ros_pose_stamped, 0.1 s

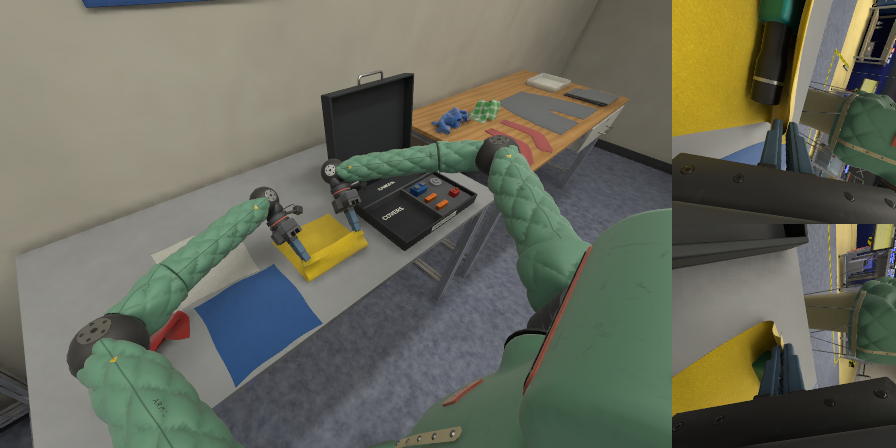R 671 -316 68, -78 15 -61, -61 1 79, 2. L 674 -107 69, -78 -13 -61, -62 0 79, 7. Base. Camera 182 222 772, 54 -49 -69, -65 -76 4
right_pose: {position: {x: 0.6709, y: -0.3163, z: 0.0681}, orientation: {x: 0.608, y: -0.660, z: -0.354, w: 0.265}}
right_gripper: {position: 0.0019}
left_pose: {position: {x: 0.6739, y: -0.1066, z: 0.0688}, orientation: {x: 0.653, y: -0.615, z: -0.268, w: 0.351}}
left_gripper: {position: 0.0069}
base: {forward: 0.0000, left: 0.0000, turn_left: 0.000}

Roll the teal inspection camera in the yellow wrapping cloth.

right_pose: {position: {x: 0.6757, y: -0.3167, z: 0.0637}, orientation: {x: 0.600, y: -0.653, z: -0.370, w: 0.278}}
right_gripper: {position: 0.0000}
left_pose: {position: {x: 0.6787, y: -0.1069, z: 0.0646}, orientation: {x: 0.646, y: -0.607, z: -0.282, w: 0.366}}
left_gripper: {position: 0.0079}
base: {forward: 0.0000, left: 0.0001, turn_left: 0.000}
